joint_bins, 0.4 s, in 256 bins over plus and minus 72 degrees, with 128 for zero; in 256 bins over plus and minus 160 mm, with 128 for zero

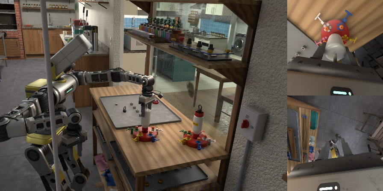R joints 100 93 -96 130 -88 93 -113, 297 -362 101, 0 0 -100, -50 -87 0, 37. L joints 99 10 -91 51 -83 96 16, 570 79 162, -1 0 -100, -43 -90 1, 57. Torso joints 419. Base. Camera 736 -1314 796, -12 93 -35, 99 15 5

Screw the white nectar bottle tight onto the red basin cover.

128 128 128 128 128 128 128 85 128 128 128 128 128 128 117 115 128 128 128 128
